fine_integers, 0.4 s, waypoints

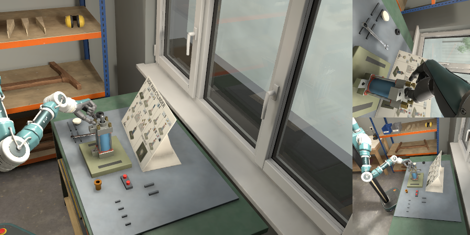R 380 -383 1001, 29 -62 -73, 91 42 0, 11, tips 15 28 124, 15 65 125, 7 44 74, -10 40 66, -21 40 59. Base. Camera -697 -1204 1920, 77 31 -56, 40 -91 6
38002,-38326,100115,13275,20632,-5233,1101,1468,2842,12419,1501,6507,12526,653,4379,7415,-957,4038,6622,-2089,3955,5922,0,0,0

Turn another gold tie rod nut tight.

37801,-38401,99913,9890,22123,-3863,1116,1483,2780,12432,1484,6484,12519,647,4388,7435,-958,4037,6623,-2145,3955,5861,-4,-5,0
